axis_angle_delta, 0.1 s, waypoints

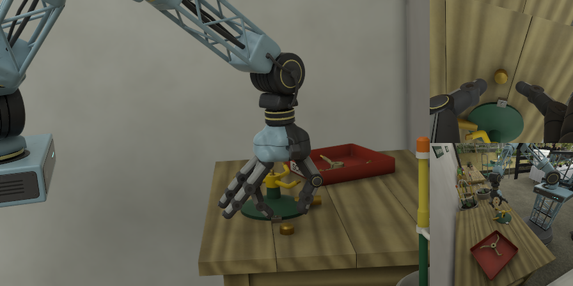R 655 -209 59, 1 1 -100, -100 8 -1, 48, tips 0 -36 175, 30 123 158, 0 35 178, -30 125 157. Camera 309 -1335 466, 18 96 -22, 98 -20 -8

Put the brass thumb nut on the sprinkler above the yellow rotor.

position: 0.0 0.0 -0.7; gripper: 4.8; thumb: 0.0 0.0 0.1; index: 0.0 0.1 -0.1; middle: 0.0 -0.1 0.0; ring: 0.0 -0.1 0.1
